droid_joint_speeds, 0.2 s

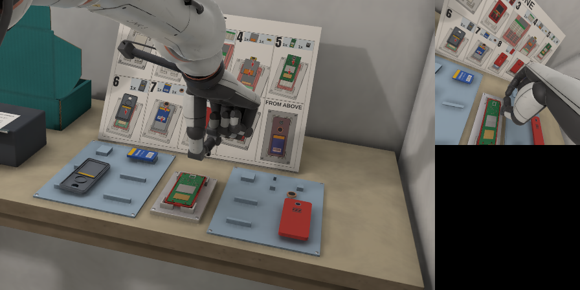R joints 13 4 108 -15 35 0, 645 -124 62, 1 -1 -100, 96 -29 2, 0, tips 25 54 154, 27 77 157, 9 64 89, -15 61 80, -31 59 73. Torso joints 321. Base. Camera -205 -249 486, 90 11 -42, 17 -98 10

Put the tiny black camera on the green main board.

[0.02, -0.02, 0.26, 0.79, -0.28, -1.03, 1.00, 0.000, 0.000, 0.000, 0.000, 0.000, 0.000, 0.000, 0.000, 0.000, 0.000, 0.000, 0.000, 0.000, 0.000, 0.000, 0.001, 0.000, 0.000, 0.00]
